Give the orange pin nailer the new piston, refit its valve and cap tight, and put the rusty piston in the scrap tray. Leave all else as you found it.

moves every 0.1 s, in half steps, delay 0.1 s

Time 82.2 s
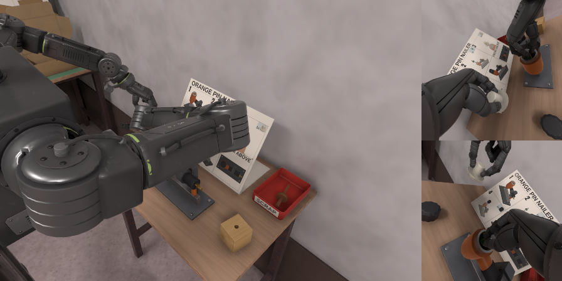C539 R461653432500600501534499594005t512529605i520542605m505552606r491536548l482535544e508581364 L442641467500600500400500500018t513477604i520448605m505446605r491464547l481465543e352567455

Rt500497500i500504500m500503500
Rt500493499i500514500m500508499r500500501l500500501
Rt500490499i500516500m500511499r500500503l500498504
Rm500507500r500499503
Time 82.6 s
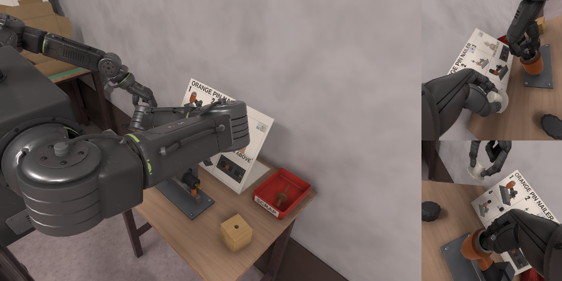C539 R461653432500600501534499594013t512526605i520548605m505556606r491536548l482535544e508582364 L442641467500600500400500500018t513477604i520448605m505446605r491464547l481465543e352567455

Rt500495500m500501500l500500502
Rr500498503l500500501
Rl501500501
R502486496r500499503
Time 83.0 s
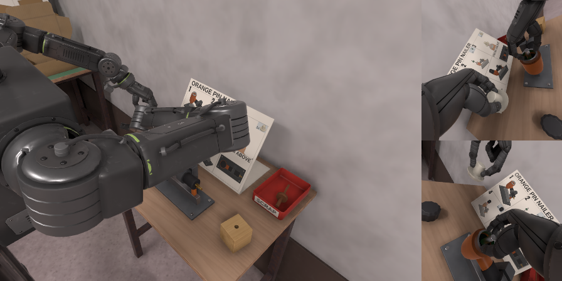C539 R461653432500600501534499594031t512518604i520561605m505561605r492534553l481533548e508581364 L442641467500600500400500500018t513477604i520448605m505446605r491464547l481465543e352567455

R502466496l500500501e504474502
R512446490500496500500l500500501
R528434481499490498500r500501501
R556444467499482498500
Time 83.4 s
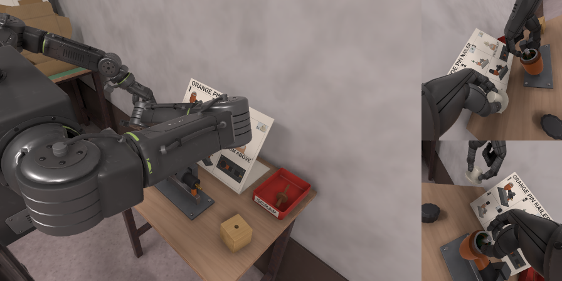C539 R462647432500600501533499594031t512518604i520561605m505561605r492533555l482533549e511576362 L442641467500600500400500500018t513477604i520448605m505446605r491464547l481465543e352567455

R583468455500472500500e565454426
R601492445500464500500l500500501 Le501498502
R610504440498462501500
R608506442498462501500 L507496486
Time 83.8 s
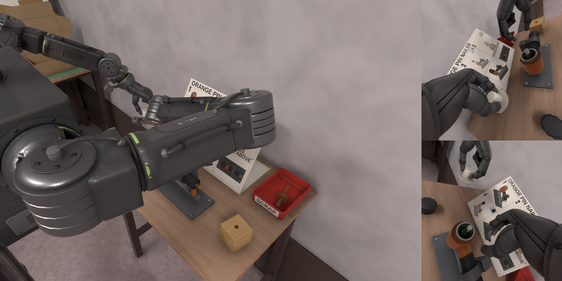C539 R476642425500600501516499599031t512518604i520561605m505561605r492534555l482533550e522568348 L442641467500600500400500500018t513477604i520448605m505446605r491464547l481465543e352567455

R601508445500466500500 L515496469
R584506454500470500500 L527494448
R564504464500478500500 L538492428t500492498i500505499
R542502475500486500500 L548492414
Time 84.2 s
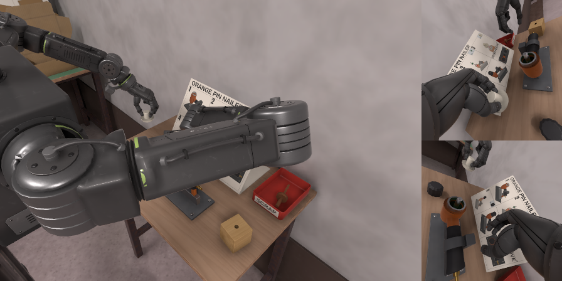C539 R493643416500600501496499600031t512518604i520561605m505561605r492534555l482533550e529564335 L445640461500600500400500500018t513477604i520448605m505446605r491464547l481465543e355567456

R522500486500492500500 L552492408
R509500492 L553492405e560502517
L553490405e564504516
L548492409e566504515
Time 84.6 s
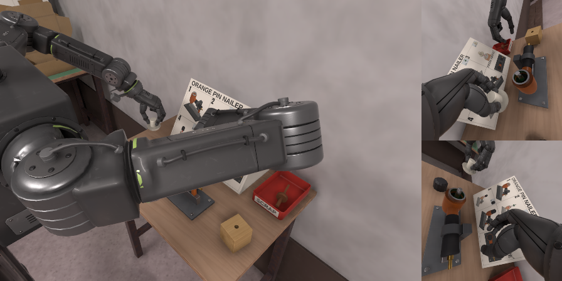C539 R497644414500600501491499600031t512518604i520561605m505561605r492534555l482533550e529562333 L454639446499600500400499500018t512477604i521448606m505445605r491464547l481465543e364567459

L543492418
L533498437
L520508459
L510516478
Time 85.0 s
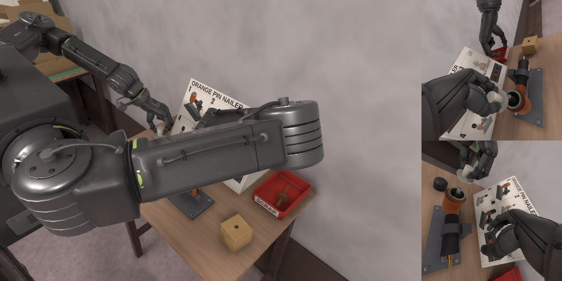C539 R497644414500600501491499600031t512518604i520561605m505561605r492534555l482533550e529562333 L461638434499600500400499500018t512477604i521448606m505445605r491464547l481465543e373569461

L502520490
L499518496
L499512498
L499506498
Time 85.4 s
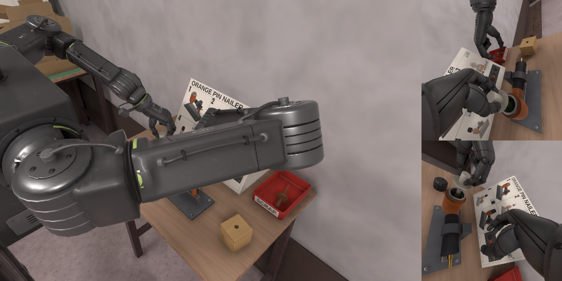C539 R497644414500600501491499600031t512518604i520561605m505561605r492534555l482533550e529562333 L462642432500600500400500500018t512477604i521448606m505445605r491464547l481465543e375571461

R500500497
hold
hold
L499504496500500497500t502492499
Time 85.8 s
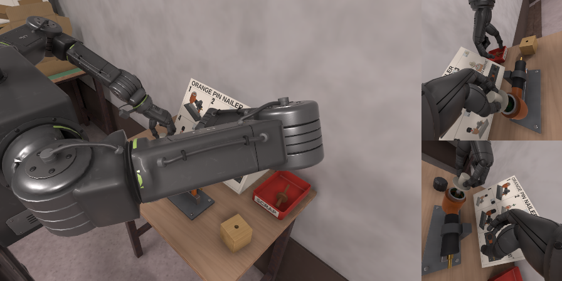C539 R497644414500600501491499600031t512518604i520561605m505561605r492534555l482533550e529562333 L462642432500600500400500500018t512477604i521448606m505445605r491464547l481465543e375571461

L499510496499500496500
L499514496499500498500
L500518497498500504500
L503518497498500510500
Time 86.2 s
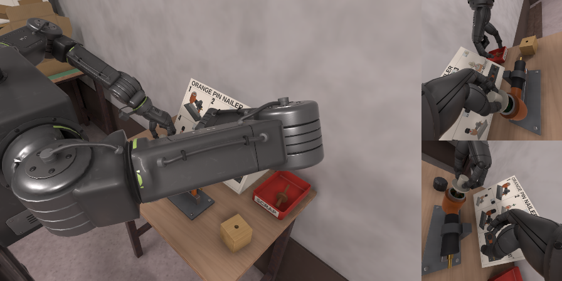C539 R497644414500600501491499600031t512518604i520561605m505561605r492534555l482533550e529562333 L462645432500600499400500500018t512477604i521448606m505446605r491464547l481465543e375573461

L503520497499500514500
L503518497500500516500
L503518497502500514500
L500514497
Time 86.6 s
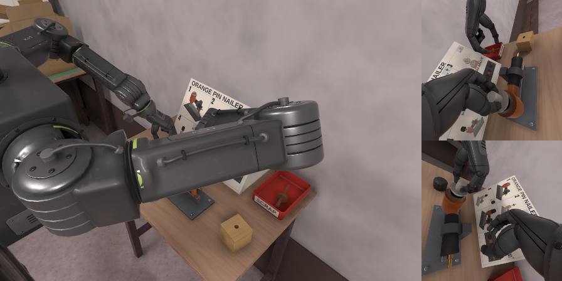C539 R497644414500600501491499600031t512518604i520561605m505561605r492534555l482533550e529562333 L463648432493600498400493500018t512477604i521448606m505446605r491464547l481465543e379573461

L500512497501500504500
L500508497
L503506497
hold
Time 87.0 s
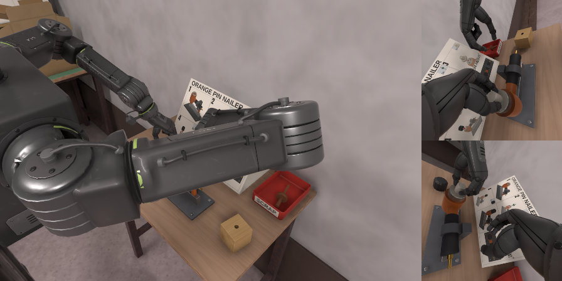C539 R497644414500600501491499600031t512518604i520561605m505561605r492534555l482533550e529562333 L463650432490599499401490500018t512477604i521448606m505446605r491464547l481465543e381573461

L504502499
L502502499500500494500
L497504497500500487500
L493506498500500482500
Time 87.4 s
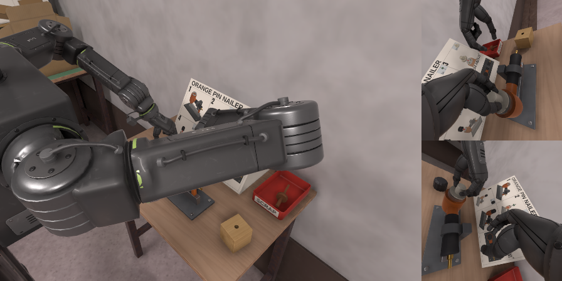C539 R497644414500600501491499600031t512518604i520561605m505561605r492534555l482533550e529562333 L463651432493600499400493500018t513478605i520449606m505446605r491464547l481465543e381574461

L490506498499500480500
L492506499501500486500
L495504497t501490497m501502500
L496504495500500497500
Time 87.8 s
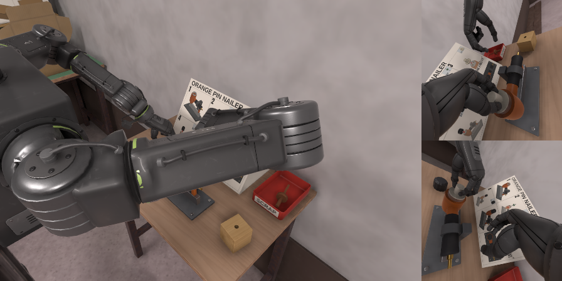C539 R497644414500600501491499600031t512518604i520561605m505561605r492534555l482533550e529562333 L463652432501600499400501500018t513477605i520448606m505446605r491464547l481465543e376577460

hold
hold
L499502498
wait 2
Lt501496499i499503499m500502499
Lt499500500i500501500m500501500
Lt500501500i500499500m500499500
Lt500501500i500498500m500498500
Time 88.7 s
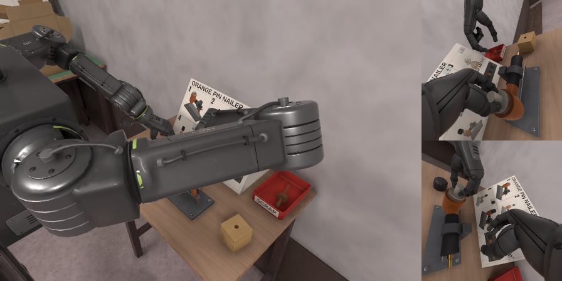C539 R497644414500600501491499600031t512518604i520561605m505561605r492534555l482533550e529562333 L462652432502600499400502500019t512478604i521448606m506445605r491464547l481465543e375578460

Lt500502500i500497500m500497500
Lt500503500i500497500m500497500
Lt500507500i500490500m500493500r500500502l500501502
Lt500505501r500501503
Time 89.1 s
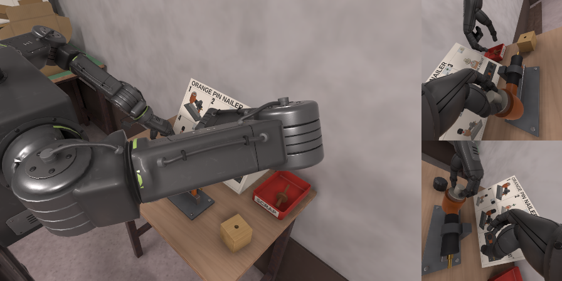C539 R497644414500600501491499600031t512518604i520561605m505561605r492534555l482533550e529562333 L462652432502600499400502500025t512480604i521444606m506441606r491464547l481465543e375578460

Lr500502506l501502505
Lt500501500m499499500l500500503
Lr500500503l500500503
Lr500500502
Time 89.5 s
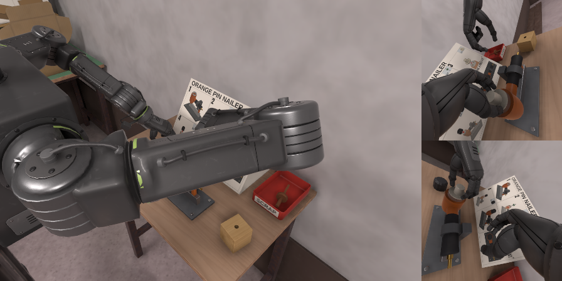C539 R497644414500600501491499600031t512518604i520561605m505561605r492534555l482533550e529562333 L462652432502600499400502500036t512485605i521436606m505436605r491466553l481466548e375578460

L499486498t501504500i499497500m500496500
L499462498t501510500i499491500m500491500r500500502l501500501e498470504
L485442507501490502500t500514500i500486500m500486500
L463434521500472506500t500516500i500484500m500484500
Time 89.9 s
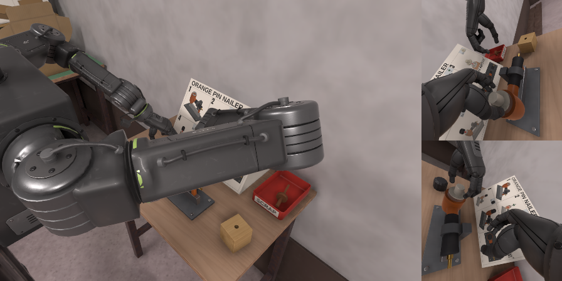C539 R497644414500600501491499600031t512518604i520561605m505561605r492534555l482533550e529562333 L462647432502600499400502499054t513494605i520427606m505427606r491466555l482466549e374574460

L436448539499450508500l500501501
R497498497 L411472556498430513500i500496499
L396496566496416514500
L388510572495408515500
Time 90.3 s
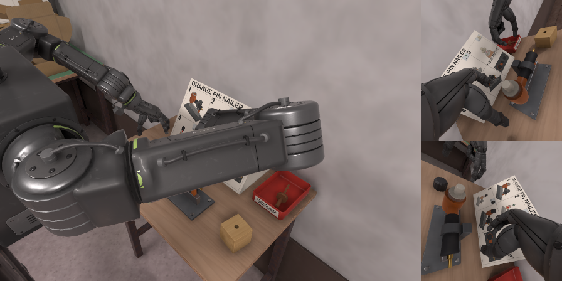C539 R497644414500600501491499600031t512518604i520561605m505561605r492534555l482533550e529562333 L451641439498600498405497470076t513505605i520417606m505416606r491466556l482467550e364572459

L390524571492402515500i500499500
L397540567492398515500e454502484
L412564557489394515500
L433590545488394513500
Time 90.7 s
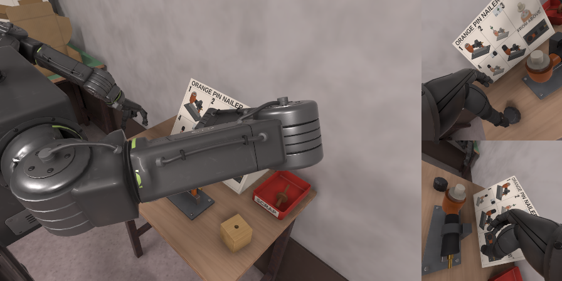C539 R497644414500600501491499600031t512518604i520561605m505561605r492534555l482533550e529562333 L432646451493599489437487423076t513505605i520416605m505416606r491466556l482467550e351573455

L455608528487398509500
L476618512487408506500
L490608503490424503500
L496586498493442504500e555542508
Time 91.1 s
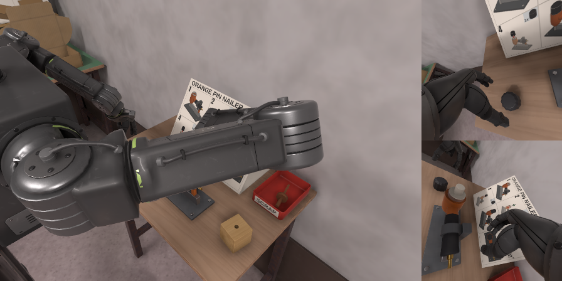C539 R497644414500600501491499600031t512518604i520561605m505561605r492534555l482533550e529562333 L425666456500597476495476403076t513505605i520416606m505416606r491466556l482467550e359581456

L496558498496462501500e541528505
L497532497498478501500
hold
L499504498500496500500
